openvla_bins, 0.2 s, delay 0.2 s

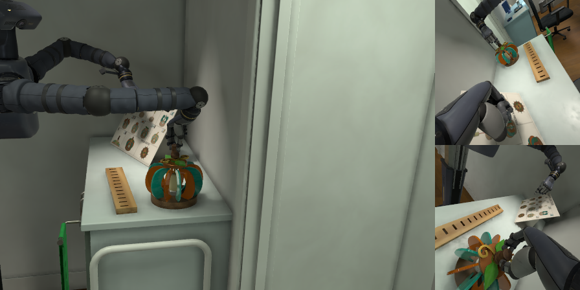R -150 7 1496, -5 96 28, -60 -25 76, 18, tips 15 30 124, 24 63 126, 6 63 124, -10 40 63, -21 40 56. L -404 -159 1914, -5 96 28, -61 -26 75, 0, tips 21 -44 80, 17 -48 125, 6 -43 74, -10 -40 66, -22 -39 59. Base. Camera 1592, 5 -96 -28

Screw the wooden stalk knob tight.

128 128 128 124 205 150 9 128 128 128 128 128 128 128 128 128 128 128 127 128 128 127 128 128 128 128 128 128 0 128 128 128 128 128 128 128 128 128 128 128 128 128 128 128 128 128 128
